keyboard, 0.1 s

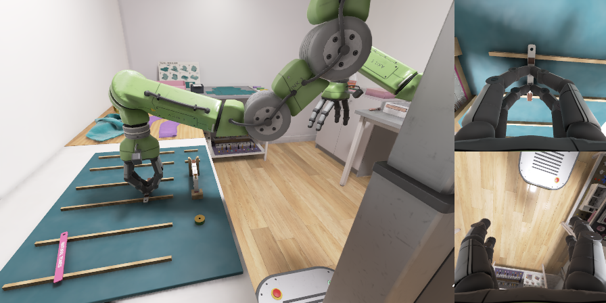R 386 234 738, 0 100 0, -89 0 -46, 126, tips 18 -74 147, 18 74 147, -18 74 147, -18 -74 147. L -216 337 469, 0 100 0, -97 0 -26, 0, tips 18 6 146, 18 -7 146, -18 -7 146, -18 8 146. Base. Camera 370, 1 44 90, 100 -2 0

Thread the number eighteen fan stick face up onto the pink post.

L> r5 thumb 0 -1 -1 index 0 2 -1 middle 0 2 -1 ring 0 -1 -1
